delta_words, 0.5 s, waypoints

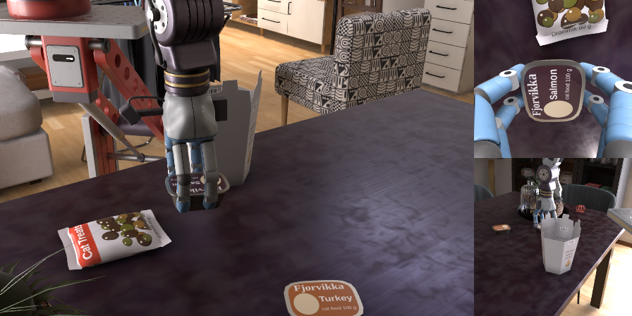R -67 363 660, 0 100 -1, -26 1 97, 55, tips 19 -37 146, 18 34 146, -18 37 147, -18 -36 147. Base. Camera 451, 0 43 90, 100 0 0

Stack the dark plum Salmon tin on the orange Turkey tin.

R right 141 down 1 near 132 cw 9 close 15t500506500i500491498m500488498r500511498 B500500500
